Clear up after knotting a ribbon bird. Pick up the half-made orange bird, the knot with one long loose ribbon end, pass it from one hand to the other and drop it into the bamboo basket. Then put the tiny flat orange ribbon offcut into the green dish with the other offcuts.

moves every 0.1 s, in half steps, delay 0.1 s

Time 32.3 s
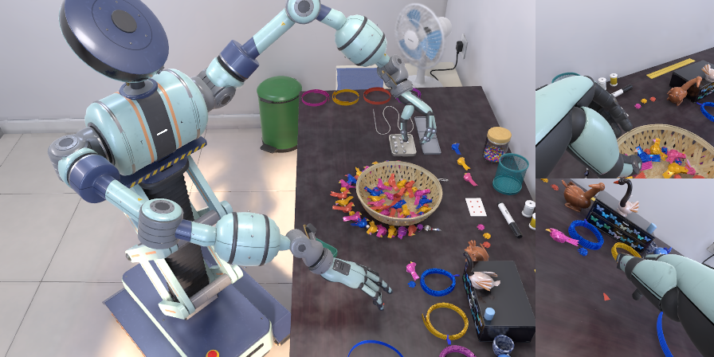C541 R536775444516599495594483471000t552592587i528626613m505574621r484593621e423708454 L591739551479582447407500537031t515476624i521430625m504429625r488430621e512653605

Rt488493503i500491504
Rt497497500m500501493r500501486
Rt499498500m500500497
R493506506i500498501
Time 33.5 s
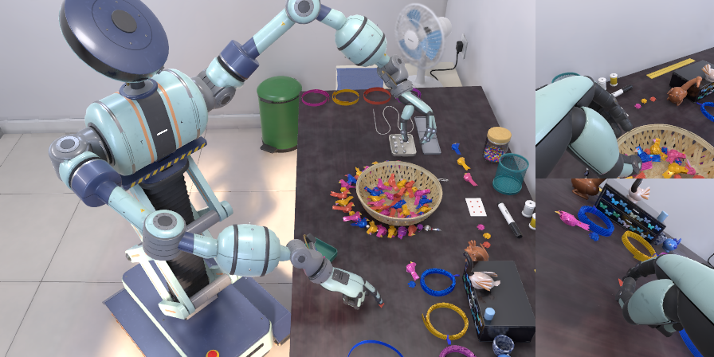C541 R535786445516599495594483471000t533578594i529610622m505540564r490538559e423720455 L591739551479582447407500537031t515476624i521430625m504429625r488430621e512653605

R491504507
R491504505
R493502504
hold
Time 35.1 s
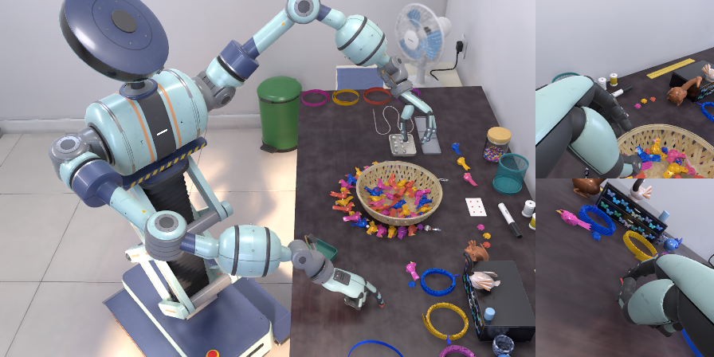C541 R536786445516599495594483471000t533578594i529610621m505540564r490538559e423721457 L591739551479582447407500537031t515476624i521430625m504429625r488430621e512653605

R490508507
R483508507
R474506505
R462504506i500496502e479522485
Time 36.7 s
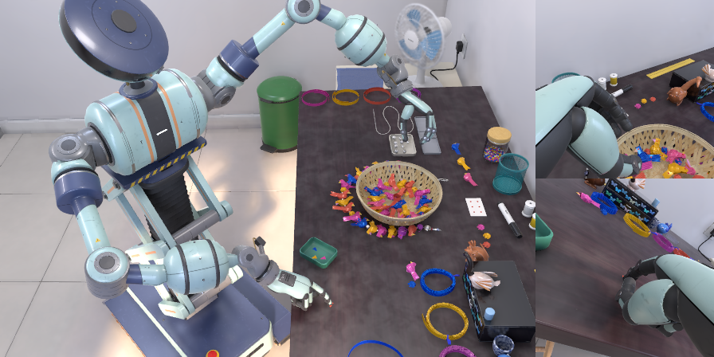C541 R501787448518598495594481471000t533578594i529611621m505540564r490538559e389726433 L590739551479582447407500537031t515476624i521430625m504429625r488430621e512653605

R462506505
R470508504i499495502
R476508505
R484508502
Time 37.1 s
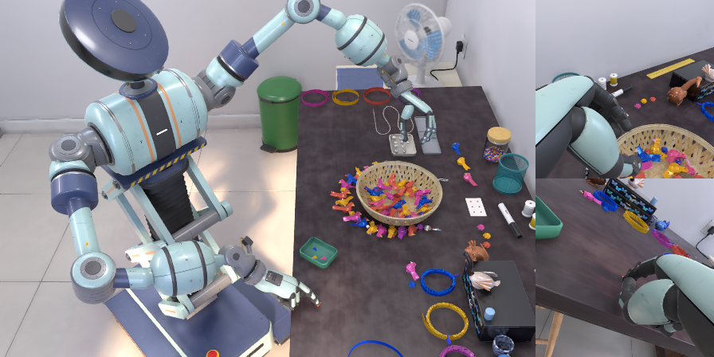C541 R495787448518598495594481471000t533578594i529610622m505540564r490538559e385726432 L590739551479582447407500537031t515476624i521430625m504429625r488430621e512653605

Ri500496501
hold
Ri500495501
R492506502i500493502
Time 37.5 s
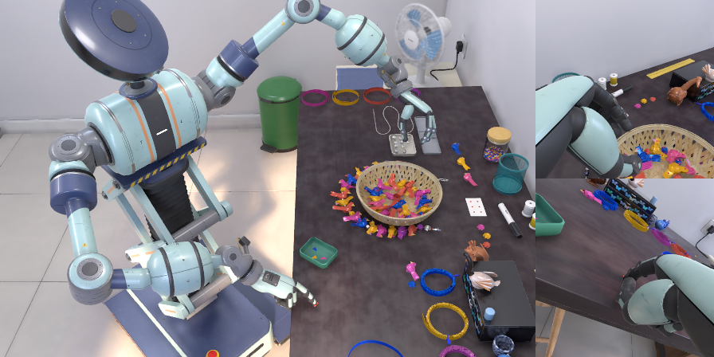C541 R494787448518598495594481471000t533578594i529611621m505540564r490538559e384726431 L590739551479582447407500537031t515476624i521430625m504429625r488430621e512653605

R484506502
R474506503i500493502
R464506504
R460506505i499494502
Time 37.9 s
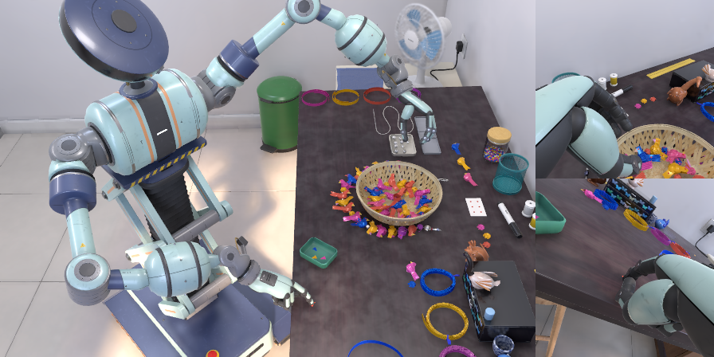C541 R491787448518598495594481471000t533578594i529610621m505540564r490538559e382726431 L591739551479582447407500537031t515476624i521430625m504429625r488430621e512653605

R462506505i499494502
R468506505i499494502
R474506503
R480506502i499494502
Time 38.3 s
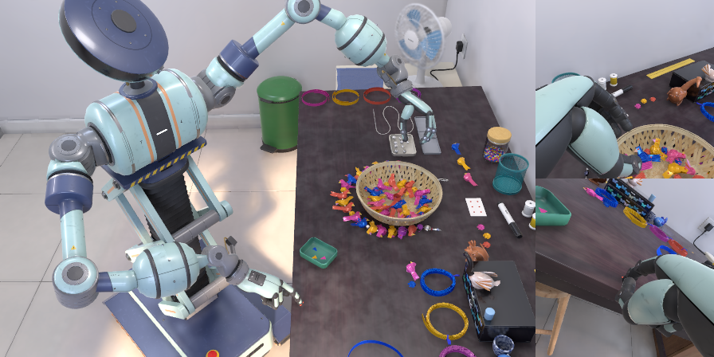C541 R484787449518598495594481471000t533578594i529609621m505540564r490538559e375726429 L590739551479582447407500537031t515476624i521430625m504429625r488430621e512653605

R486504502
R492500502
R497496503i499495502
R498492501
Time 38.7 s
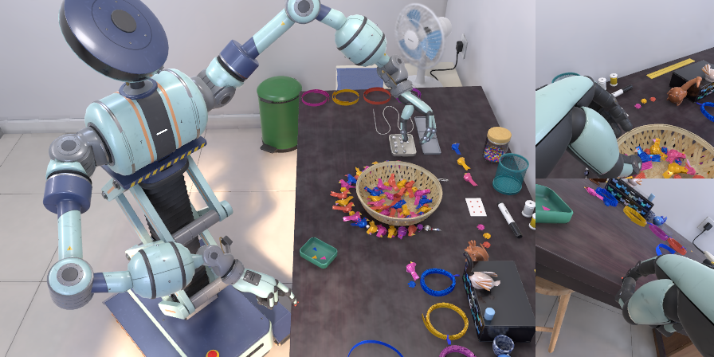C541 R482787449518598495594482471000t533578594i528606622m505540564r490538559e374726429 L590739551479582447407500537031t515476624i521430625m504429625r488430621e512653605

R498484499500494500500i500499501
R497476497499488498500
R498478492499480496500i501505499
R499484488498472494500i501505498
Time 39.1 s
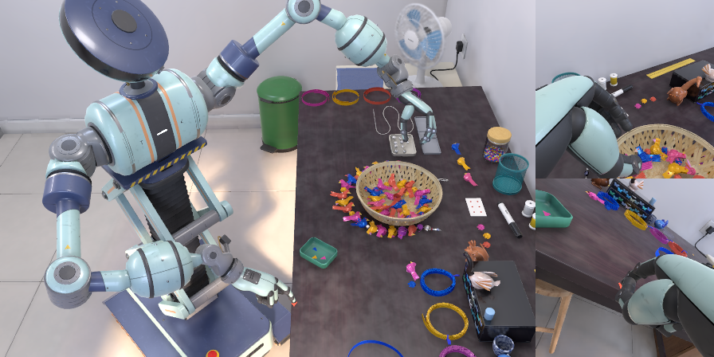C541 R482784448518598496595481475000t533578594i528605623m505540564r490538559e373723428 L591739551479582447407500537031t515476624i521430625m504429625r488430621e512653605

R500490485498470494500
R500492484500472494500i500502499
R499494488501474496500
R498496492501478496500
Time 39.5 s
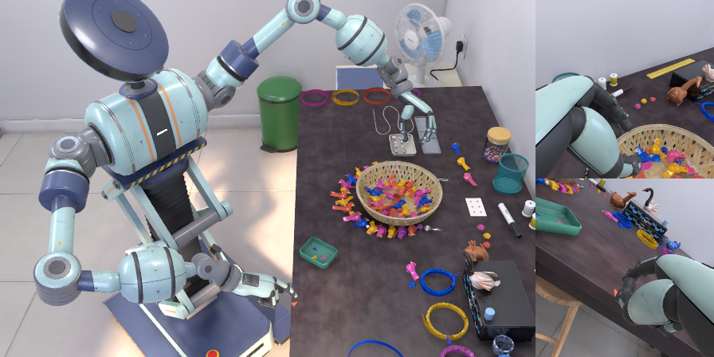C541 R483781445523597499597477496000t533578594i529609622m505540564r490538559e370717426 L591739551479582447407500537031t515476624i521430625m504429625r488430621e512653605

R499496496499484496500
R498498499499488498500
hold
hold
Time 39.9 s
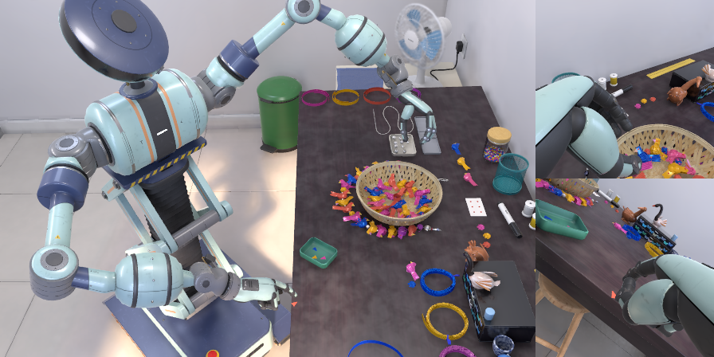C541 R483781443526597502596474509000t533578594i529610622m505540564r490538559e370711425 L591739551479582447407500537031t515476624i521430625m504429625r488430621e512653605

hold
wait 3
R498500509
hold
hold
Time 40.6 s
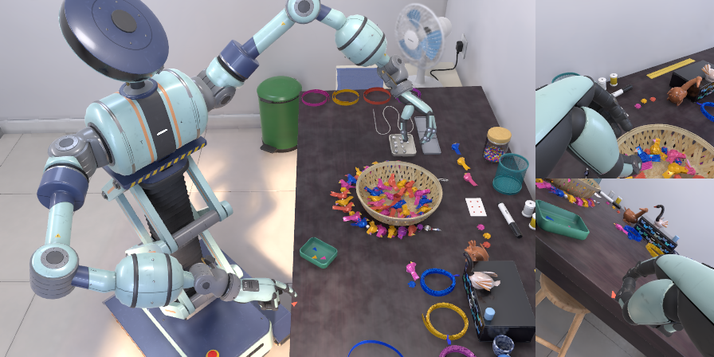C541 R483781443525597502596474510000t533578594i529610622m505540564r490538559e371710425 L591739551479582447407500537031t515476624i521430625m504429625r488430621e512653605

R496500507
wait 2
Rt500494508i498500500m500500501
Rt497473523i493498501m500501503r500500501
Rt490436532i489497502m501501505r500501503
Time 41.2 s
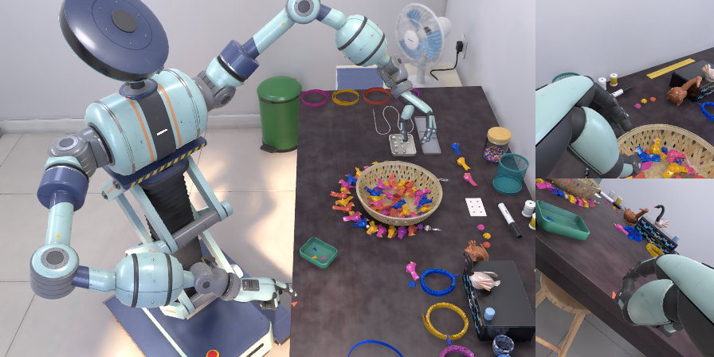C541 R483781443525597502596474510000t533571603i526610622m505540565r490538559e370711425 L591739551479582447407500537031t515476624i521430625m504429625r488430621e512653605

Rt487425522i490496502m501503508r500501504
Rt487442508i493497501m501502506r500501504
Rt490465497m500502505r500502504
Rt494483496
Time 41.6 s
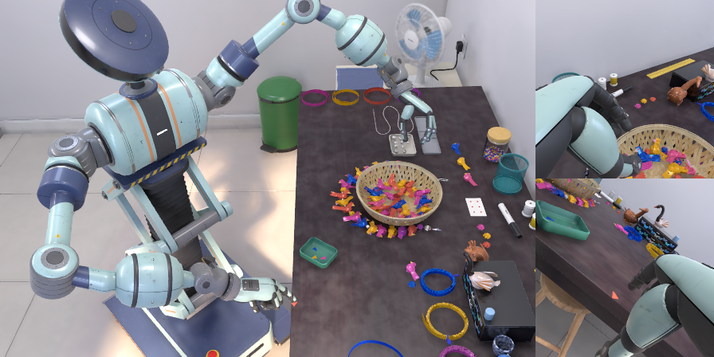C541 R483781443525597502596474510063t518496626i516606624m506543573r490539564e370711425 L591739551479582447407500537031t515476624i521430625m504429625r488430621e512653605

Rr500501502
hold
hold
hold
hold
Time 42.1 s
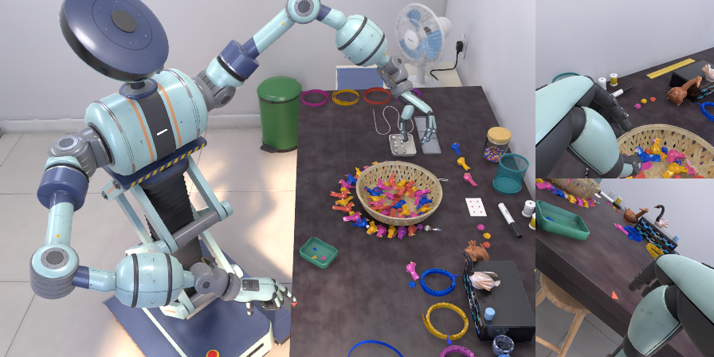C541 R483781443525597502596474510072t515487623i515606623m506543574r490540566e370711425 L591739551479582447407500537031t515476624i521430625m504429625r488430621e512653605

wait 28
R500498506501500496500t500502501i500492502
R502496508502500491500t500505502i500488502
R505494509501500487500t500509501i500486501
R507492509502500485500t500511501i500488500
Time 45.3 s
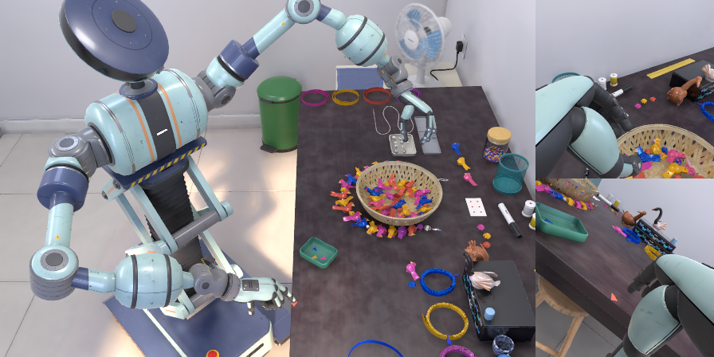C541 R484780443530595503595470510064t515491624i515596625m506543574r490540566e369714426 L591739551479582447407500537031t515476624i521430625m504429625r488430621e512653605

R507492510501500483500t500511500i500490500
R509490510500500479500t500510500i500490500
R510490512502500479500t500510500i500489500
R511490509504500478500t500511500i500489500
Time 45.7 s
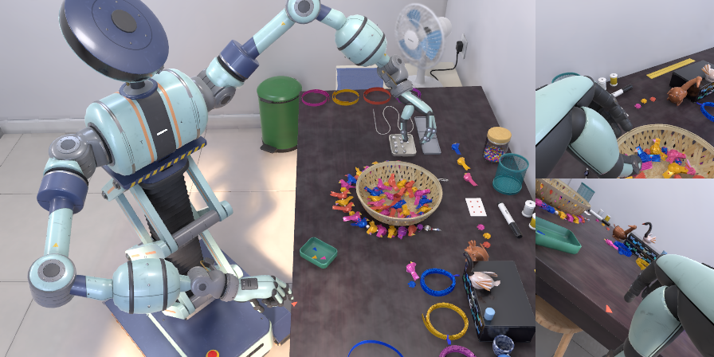C541 R487778444543590504590457509043t515504624i515583625m506543574r490540566e365724427 L591739551479582447407500537031t515476624i521430625m504429625r488430621e512653605

R511490509502500477500t500511500i500489500
R511490509502500477500t500510500i500489500
R511490509503498481500t500509500i500489500
R510490507501500483500t500509500i500495500
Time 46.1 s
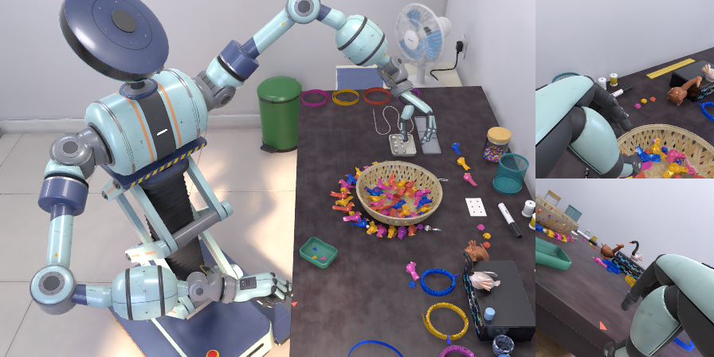C541 R490775445557582506582443508024t515517625i515569625m506543574r490540566e362735430 L591739551479582447407500537031t515476624i521430625m504429625r488430621e512653605

R508492508501500483500t500510500i500495500
R507494509502500485500t500511500i500497500
R506494507501500487500t500503499i500494499
R504494507501500489500i500498500
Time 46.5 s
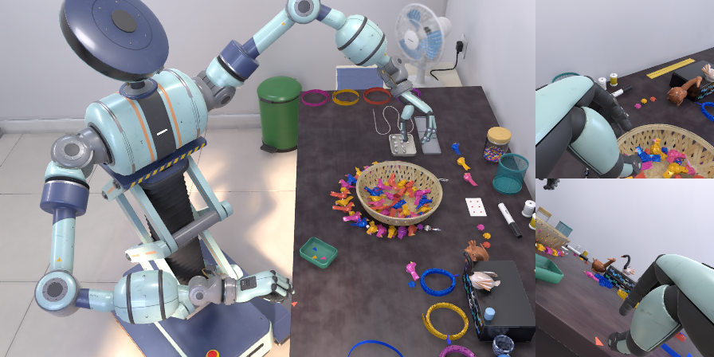C541 R493774446566575507575434507009t515529625i516563626m506543574r490540566e361742433 L591739551479582447407500537031t515476624i521430625m504429625r488430621e512653605

R504496505500500492500t500502500
R501496504500500494500t500503500i500499500
Rt501507499i501494498m500500498r500500498
Rt500501500i500501500m500500501r499500500
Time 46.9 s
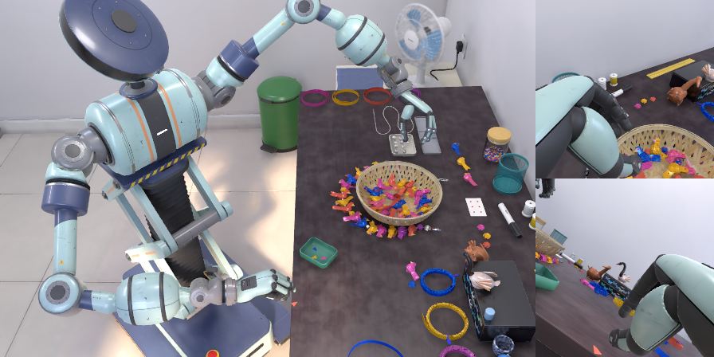C541 R494773447570571507571430507006t515530624i516560625m506543574r490540566e361745435 L591739551479582447407500537031t515476624i521430625m504429625r488430621e512653605

Rt500501500m500500501r500500501
Rt499499501r500500501
R499502504
R499516504
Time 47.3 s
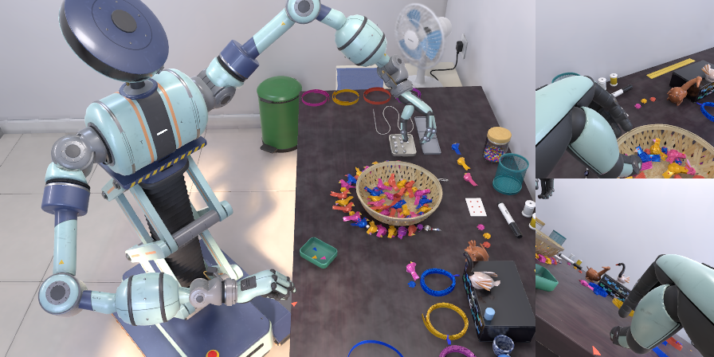C541 R494773446570571507571430507005t515532624i516561625m506543574r490540566e361745435 L591739551479582447407500537031t515476624i521430625m504429625r488430621e512653605

R497532505
R497540505
R497540505
R499532504
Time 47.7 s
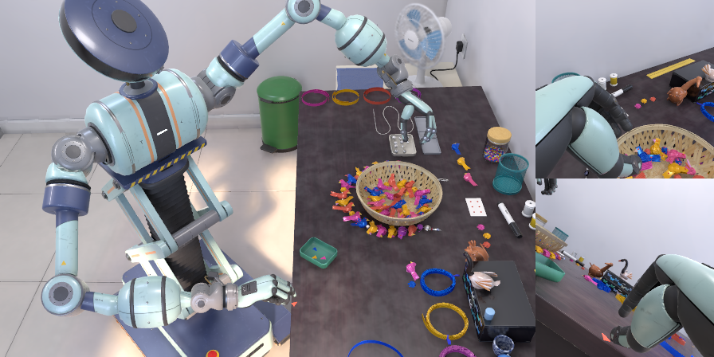C541 R494780447570571507571430507006t515532625i516562625m506543575r490540566e362749437 L591739551479582447407500537031t515476624i521430625m504429625r488430621e512653605

R499524504
R497514505
R497510503
R499508502
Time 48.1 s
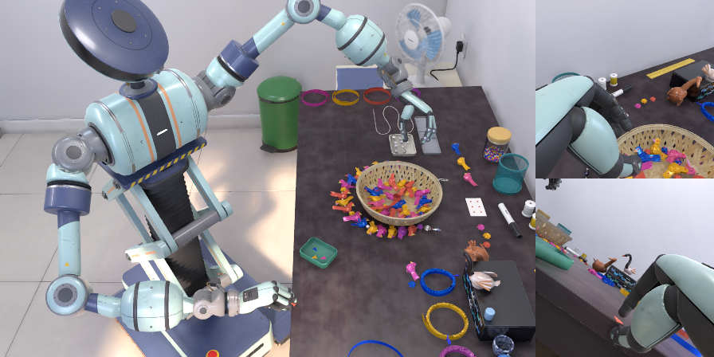C541 R494785447570571507571430507006t515532625i516562625m506543575r490540566e362751438 L591739551479582447407500537031t515476624i521430625m504429625r488430621e512653605

R499508504
R499506504
R497506505
hold
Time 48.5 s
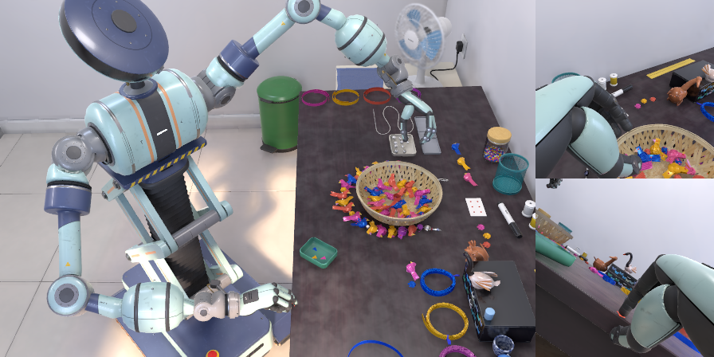C541 R494786447570571507571430507007t515532625i516563626m506543575r490540566e362751439 L591739551479582447407500537031t515476624i521430625m504429625r488430621e512653605

Ri500497500
Ri500496499
hold
Ri500496499
R499500502i500496499
R499494502i500495499
R499492502
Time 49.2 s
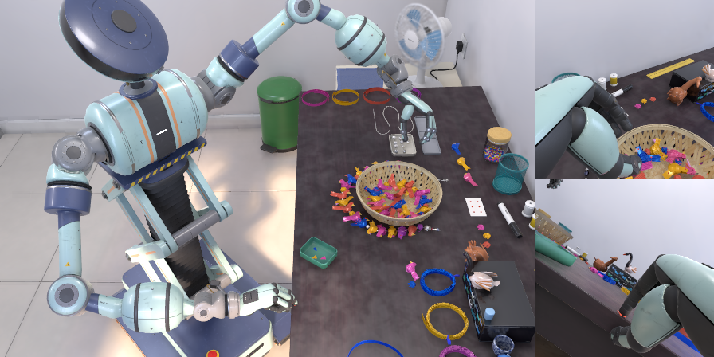C541 R494786447570571507571430507007t515532625i515563626m506543575r490540566e362751439 L590739551479582447407500537031t515476624i521430625m504429625r488430621e512653605

R497492505i500496499
R496494507
R496496507i499500500
R496500507i499502501
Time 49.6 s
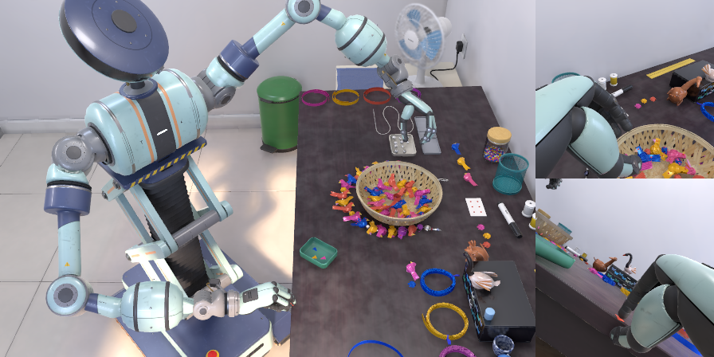C541 R493785447570571507571430507004t515532625i516559625m506543574r490540566e362751439 L591739551479582447407500537031t515476624i521430625m504429625r488430621e512653605

R497504505i499503501
R499504502i500502500
R499504502499500498500
R497504503501500496500
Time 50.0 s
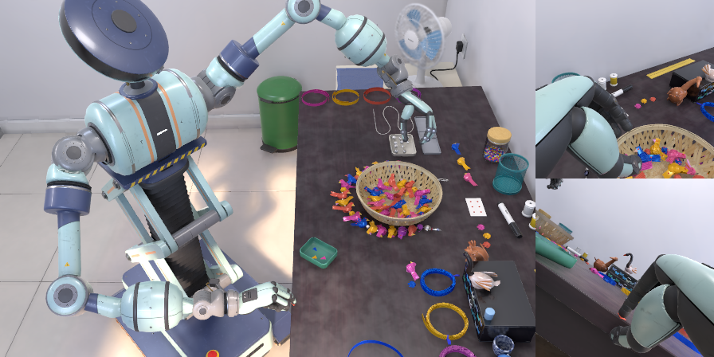C541 R493786447570571507571430507006t515532625i515562626m506543575r490540566e362752439 L591739551479582447407500537031t515476624i521430625m504429625r488430621e512653605

R495504504502500491500
R493504504501500487500
R493504504501500483500
R493504504503500481500i500498500
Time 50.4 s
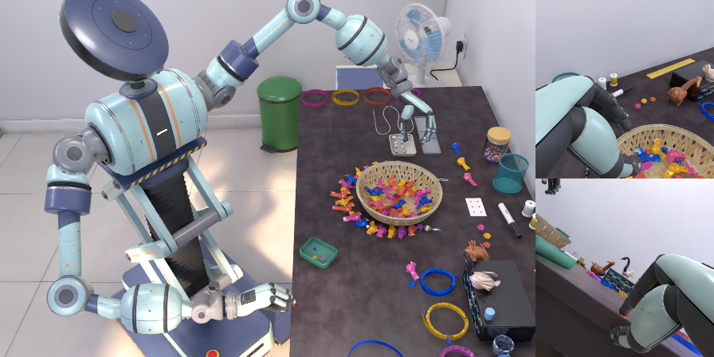C541 R493786447575565507565424507007t515532625i515563626m506543575r490540566e360757442 L591739551479582447407500537031t515476624i521430625m504429625r488430621e512653605

R493504504503500481500
R495506504501500483500i500497500
R497504503502500485500i500497499
R497502503501500487500
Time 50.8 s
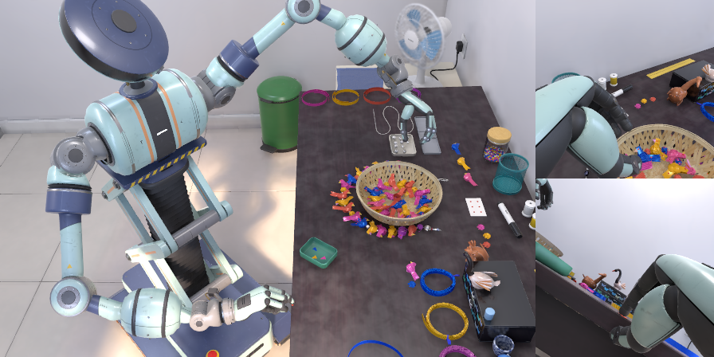C541 R492787448583554508554416506007t515532625i515564626m506543575r490540566e360762447 L590739551479582447407500537031t515476624i521430625m504429625r488430621e512653605

R497502503500500492500i500496499
hold
hold
hold
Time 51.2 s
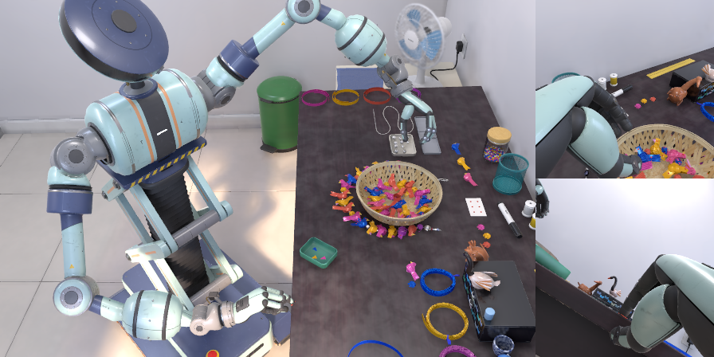C541 R492787448586550509550413506006t515532625i515563626m506543575r490540566e360763448 L590739551479582447407500537031t515476624i521430625m504429625r488430621e512653605

Rt500502500
Rt500506500i500498500
hold
Rt500505500
Rt500505500
Rt500505500
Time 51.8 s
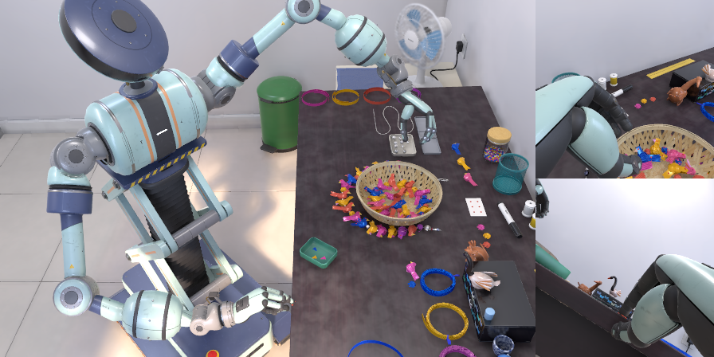C541 R492787448586550509550413505001t515538625i515564626m506543574r490540566e360763448 L590739551479582447407500537031t515476624i521430625m504429625r488430621e512653605

Ri501495499
Rt500503498i501491498m500500499r500500499
Rt501505497i502488497m500500497r500500497
hold
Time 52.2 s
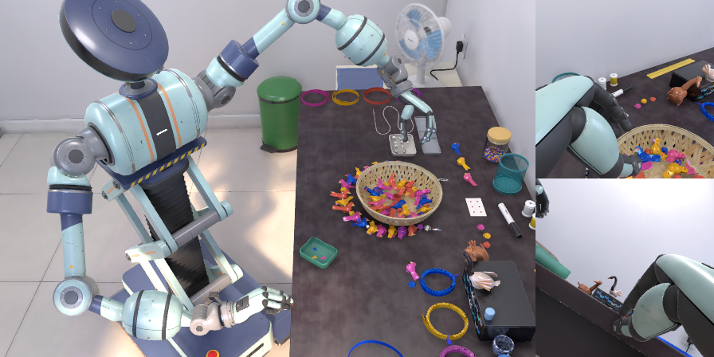C541 R492787448586550509550413505000t515543624i515562626m506543574r490540565e360763448 L590739551479582447407500537031t515476624i521430625m504429625r488430621e512653605

Rm500500497r500500497
Rm500500497r500500497
Rm500500497
Rm500500497r500501497
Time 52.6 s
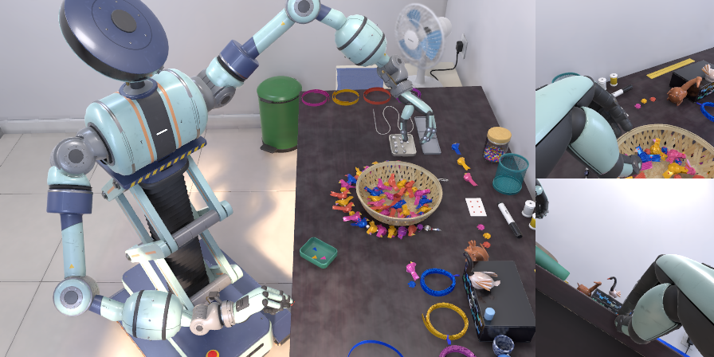C541 R492787448586550509549413505000t516546622i516560626m506544570r490540561e360763448 L590739551479582447407500537031t515476624i521430625m504429625r488430621e512653605

R499502502m500500497
Rm500500497
R499500502m500501498r500501499
R497498503
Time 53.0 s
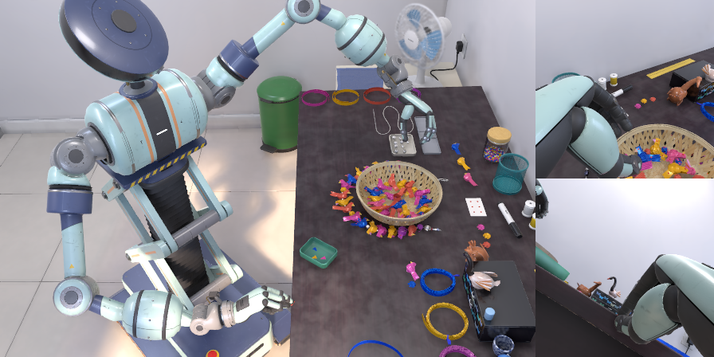C541 R492787448586550509549413505000t516546622i516560626m507544567r490541559e360763448 L590739551479582447407500537031t515476624i521430625m504429625r488430621e512653605

Ri501493498
R497498503
R497496503
R496494501t500502500
